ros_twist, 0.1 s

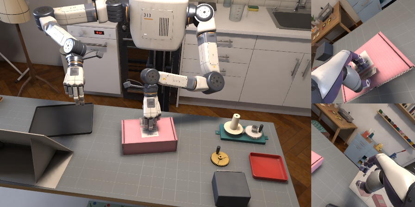R 571 -259 1103, 25 6 -97, 94 23 26, 30, tips 15 24 124, 24 69 126, 6 69 125, -10 40 66, -21 39 59. L 507 13 952, -14 -3 -99, -96 -23 14, 32, tips 15 -19 123, 24 -66 124, 6 -68 125, -10 -40 63, -22 -40 57. Base. Camera 1390 142 1802, -77 -8 -63, -13 99 2

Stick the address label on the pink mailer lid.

right_twist: {linear: {x: 0.000, y: 0.000, z: 0.000}, angular: {x: 0.00, y: 0.00, z: 0.00}}
right_gripper: {position: 0.030}
right_thumb: {thumb_x: 0.000, thumb_y: 0.000, thumb_z: 0.000}
right_index: {index_x: 0.000, index_y: 0.000, index_z: 0.000}
right_middle: {middle_x: 0.000, middle_y: 0.000, middle_z: 0.000}
right_ring: {ring_x: 0.000, ring_y: 0.000, ring_z: 0.000}
right_little: {little_x: 0.000, little_y: 0.000, little_z: 0.000}
left_twist: {linear: {x: -0.004, y: 0.002, z: -0.001}, angular: {x: -0.01, y: 0.04, z: 0.00}}
left_gripper: {position: 0.034}
left_thumb: {thumb_x: 0.004, thumb_y: -0.059, thumb_z: 0.002}
left_index: {index_x: -0.003, index_y: 0.024, index_z: -0.003}
left_middle: {middle_x: 0.000, middle_y: 0.021, middle_z: -0.004}
left_ring: {ring_x: 0.000, ring_y: 0.000, ring_z: 0.000}
left_little: {little_x: 0.000, little_y: 0.000, little_z: 0.000}
cmd_vel: {linear: {x: 0.000, y: 0.000}, angular: {z: 0.00}}
